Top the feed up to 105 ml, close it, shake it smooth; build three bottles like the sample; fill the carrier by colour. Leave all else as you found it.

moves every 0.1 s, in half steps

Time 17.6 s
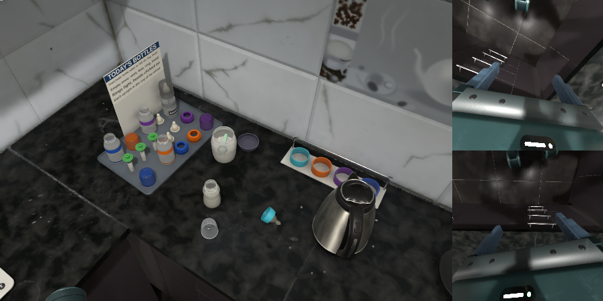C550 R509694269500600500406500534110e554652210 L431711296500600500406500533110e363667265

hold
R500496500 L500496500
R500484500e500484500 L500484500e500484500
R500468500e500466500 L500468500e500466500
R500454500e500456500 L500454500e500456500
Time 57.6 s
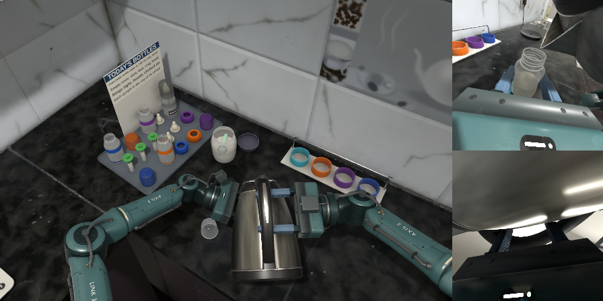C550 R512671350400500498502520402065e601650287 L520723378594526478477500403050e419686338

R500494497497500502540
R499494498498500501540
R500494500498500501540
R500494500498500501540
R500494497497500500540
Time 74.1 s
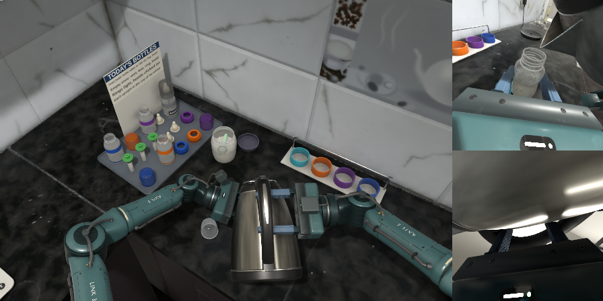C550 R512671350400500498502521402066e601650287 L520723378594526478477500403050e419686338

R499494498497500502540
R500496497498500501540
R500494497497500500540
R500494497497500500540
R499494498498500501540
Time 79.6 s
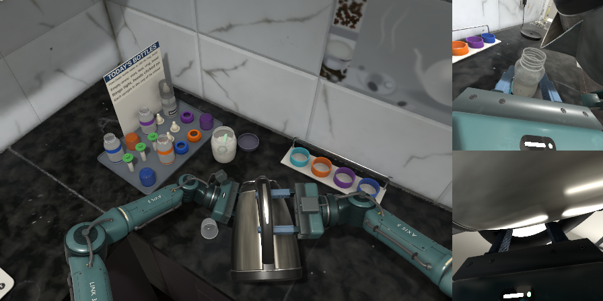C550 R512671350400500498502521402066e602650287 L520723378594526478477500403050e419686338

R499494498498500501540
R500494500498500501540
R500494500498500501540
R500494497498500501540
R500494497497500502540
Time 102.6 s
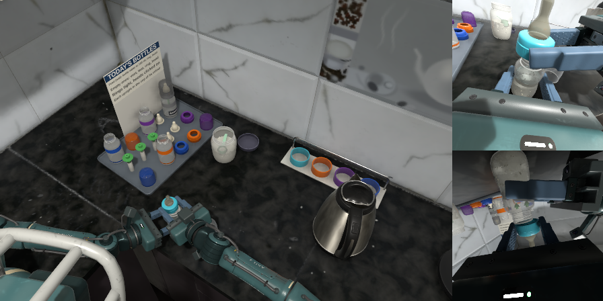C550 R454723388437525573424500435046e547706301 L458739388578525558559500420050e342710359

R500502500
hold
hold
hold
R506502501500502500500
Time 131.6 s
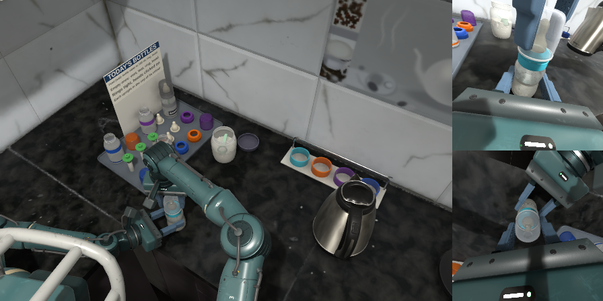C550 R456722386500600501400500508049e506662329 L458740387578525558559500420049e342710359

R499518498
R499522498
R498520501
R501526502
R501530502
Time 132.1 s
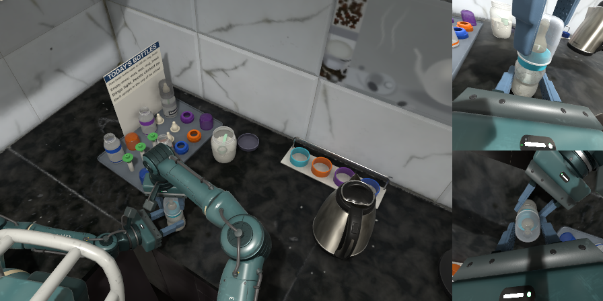C550 R456723386500600502400500508049e506663330 L458740387578525558559500420049e342710359

R501532502497500500500
hold
hold
R501522502
R501512502
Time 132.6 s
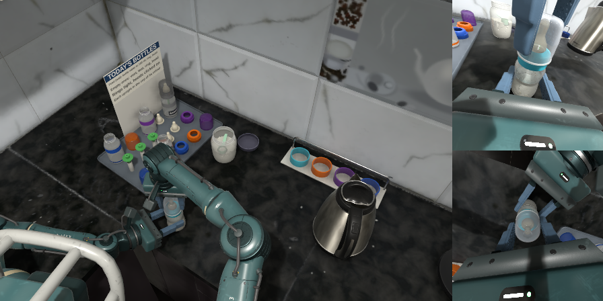C550 R456723386500600501400500508049e506663330 L458740387578525558559500420049e342710359

R500502500e496490498
R500494500e496488498
R500492500
hold
hold
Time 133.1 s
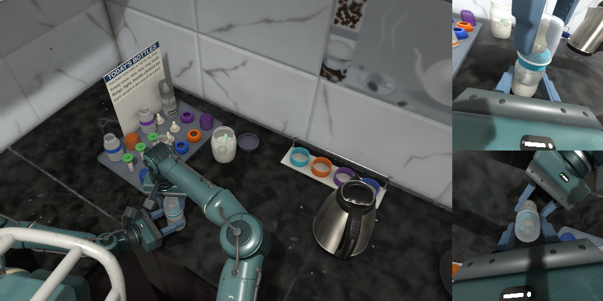C550 R456723386500600500400500508049e505662329 L458740387578525557559500419049e342710359

hold
hold
R498494501500500500523
hold
hold
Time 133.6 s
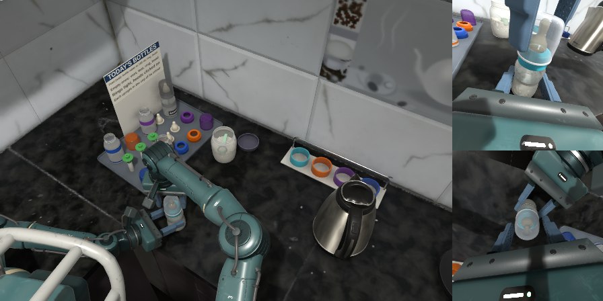C550 R456722386500600501400500508064e505661329 L458740388578525557559500419049e342710359

R502502499
hold
hold
hold
hold
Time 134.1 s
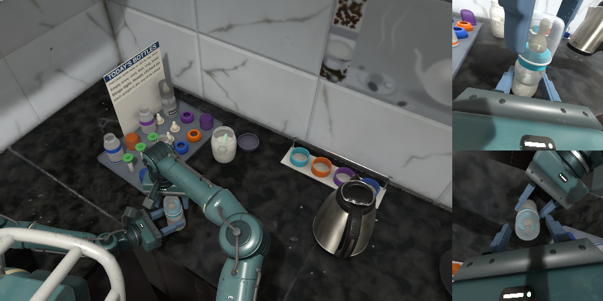C550 R456722386500600500400500508072e505661329 L458740388578525557559500419049e342710359

R500478500 L500504500498500501490
R500452500
R498434501
R500432500 L500500500
R501438502 L498480501
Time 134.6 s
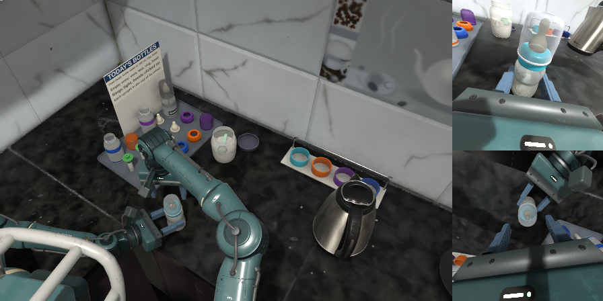C550 R456708386500600500400500508072e504656328 L458740387578526557559500419049e342710359

R501450502 L498458504
R500472500 L492442519500496500500
R500492500 L483442536500492500500
R500500500 L473450557498490501500
L466460570497488502500
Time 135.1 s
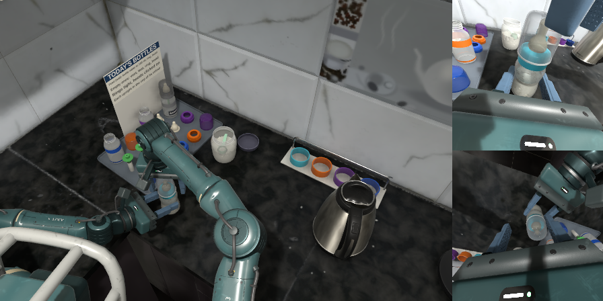C550 R456703386500600500400500508072e503654327 L454726397574528561564499423049e339701361

L462462578497484502500
L460462582497484502500
L457464577497484502500
L453468570497482502500
L432470566495480504500
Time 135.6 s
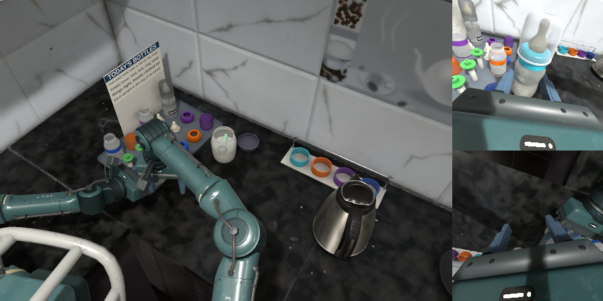C550 R456703386500600500400500508072e503654327 L442717417563532571575499434049e335692360

L410470561495478504500
L391476546497476505500
L380484526497476505500
L375492507495478504500
L377500493495480504500
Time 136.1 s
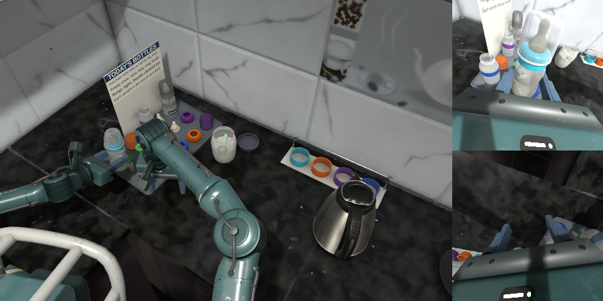C550 R456703386500600500400500508072e503654327 L411713425545538581587499451049e322684347

L388504484495482504500
L403504480497486502500
L425504483497490502500
L449504487498494501500
L475502494
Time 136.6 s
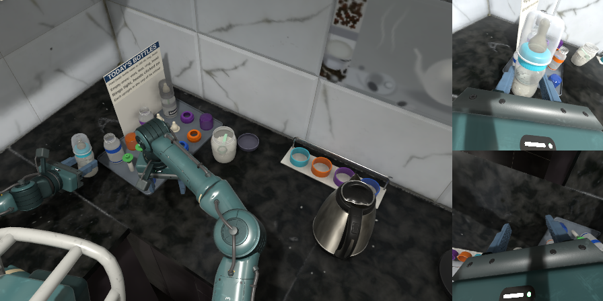C550 R456703386500600500400500508072e503654327 L390714421536540584592500460049e312678330

hold
hold
hold
hold
hold
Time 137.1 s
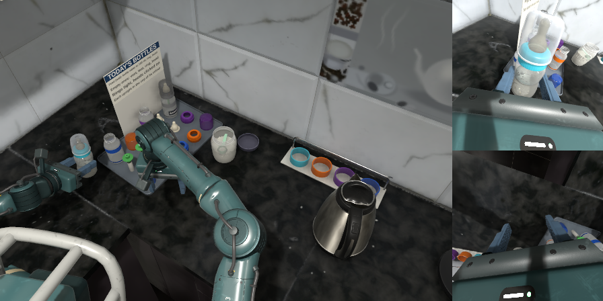C550 R456703386500600500400500508072e503654327 L390714421536540584592500460049e312678329

R499500498 L501500502
hold
hold
hold
L501344504542500482500
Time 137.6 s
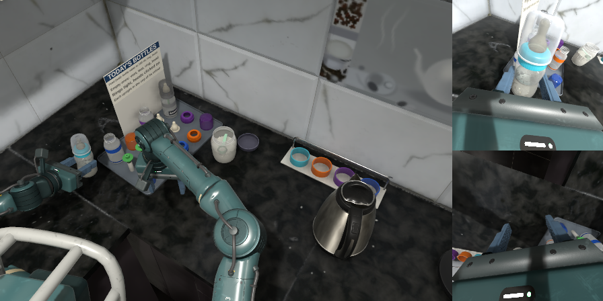C550 R456703386500600500400500508072e503654327 L390712421537538585592500460049e312678329

L501240504570500470500e486498460
Re498492497 L499432496518500494500e494504487
L499664498458500518500
L499548506490500503500
L502340499544500481500
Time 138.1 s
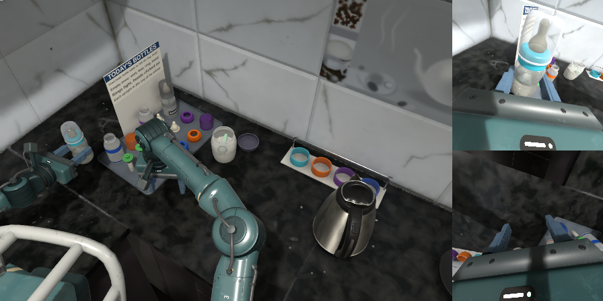C550 R456703386500600500400500508072e503653327 L390693423539519590592500461049e311678326

L501452492510500497500
L499662496455500520500
L498550507488500504500e501506507
L501340502544502481500e492508481
L501450492510500497500e497502490
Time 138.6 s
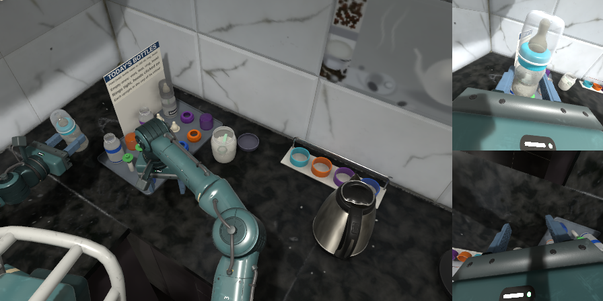C550 R456703386500600500400500508072e503653327 L390683422540510591592500460049e310678324

L499664493455500520500e509502524
L499550506488500504500
L500338503545500480500
L499452493510500497500
L499664493455500520500
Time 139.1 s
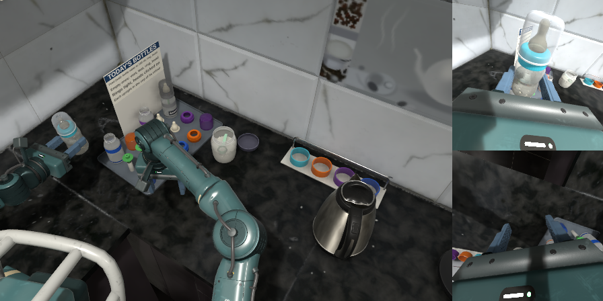C550 R456703385500600501400500508072e503653327 L390695421539522589592500460049e310677325

L498550504490500503500e499508506
L501338502544500481500
L499450493510500497500
L499664496455500520500
L499552506490500503500
